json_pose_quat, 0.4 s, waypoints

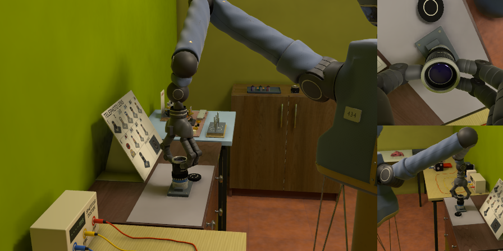R 558 -456 98, 0 0 -100, -17 98 1, 44, tips 0 -35 160, 15 32 160, -15 31 160. Base. Camera 1377 703 670, -57 -77 -29, -80 60 -1
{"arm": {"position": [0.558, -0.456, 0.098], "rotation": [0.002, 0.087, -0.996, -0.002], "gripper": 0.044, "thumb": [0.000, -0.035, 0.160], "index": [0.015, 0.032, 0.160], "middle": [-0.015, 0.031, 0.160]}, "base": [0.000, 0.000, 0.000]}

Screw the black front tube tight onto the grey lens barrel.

{"arm": {"position": [0.557, -0.457, 0.099], "rotation": [0.001, -0.304, -0.953, 0.000], "gripper": 0.029, "thumb": [0.000, -0.023, 0.154], "index": [0.015, 0.023, 0.157], "middle": [-0.015, 0.022, 0.156]}}
